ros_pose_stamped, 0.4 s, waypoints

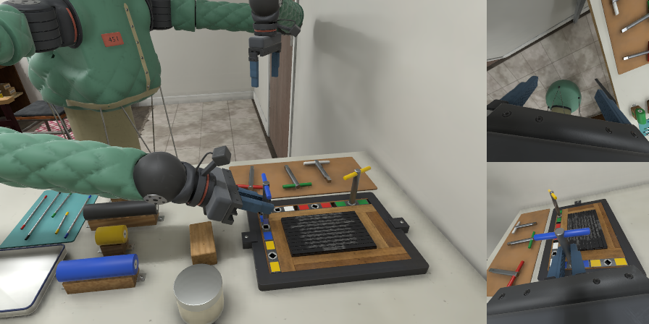R 893 -300 59, 61 64 -47, 72 -69 0, 12. L 672 89 185, 0 0 -100, 0 -100 0, 110. Camera 1120 -696 432, -49 71 -52, 83 55 -4
right_pose: {position: {x: 0.8931, y: -0.3000, z: 0.0592}, orientation: {x: -0.789, y: -0.334, z: -0.473, w: 0.203}}
right_gripper: {position: 0.0121}
left_pose: {position: {x: 0.6724, y: 0.0887, z: 0.1850}, orientation: {x: -1.000, y: 0.000, z: 0.001, w: 0.001}}
left_gripper: {position: 0.1100}

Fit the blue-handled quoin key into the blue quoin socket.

right_pose: {position: {x: 0.8931, y: -0.2992, z: 0.0500}, orientation: {x: -0.794, y: -0.327, z: -0.475, w: 0.194}}
right_gripper: {position: 0.0000}
left_pose: {position: {x: 0.6720, y: 0.0887, z: 0.1853}, orientation: {x: -1.000, y: 0.000, z: 0.000, w: 0.001}}
